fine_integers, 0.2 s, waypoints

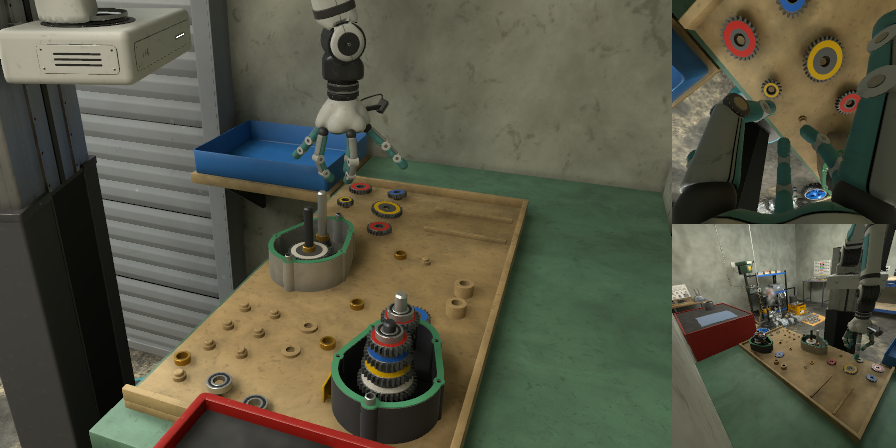R 469 128 101, 0 -1 -100, -24 -97 0, 43, tips 0 -30 147, 113 -36 129, 17 24 147, -18 24 147, -112 -36 130. Base. Camera 527 -1002 527, -6 90 -43, 100 6 0
46910,12765,10080,31131,-3832,88,4341,0,-2953,14684,11286,-3641,12889,1736,2415,14661,-1761,2410,14653,-11160,-3650,13032,0,0,0

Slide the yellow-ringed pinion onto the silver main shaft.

47257,15315,7972,31180,-3788,60,4377,0,-2961,14683,11229,-3635,12955,1735,2466,14664,-1810,2432,14653,-11305,-3704,12964,-1,-12,1
